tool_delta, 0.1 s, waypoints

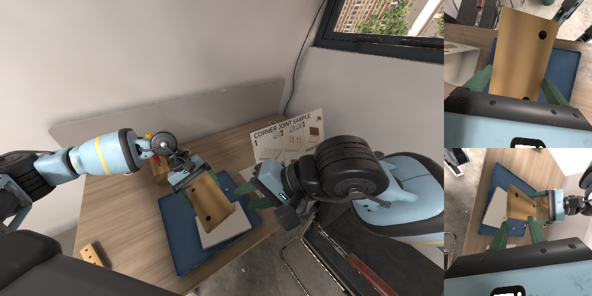R 57 324 189, -58 78 22, -71 -62 33, 40. L -59 436 273, 51 82 -28, -79 31 -52, 100. Base. Camera 581, 0 66 76, 100 0 0

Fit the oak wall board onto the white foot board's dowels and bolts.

R500506510498502490500 L533472493507521564490 B500500500
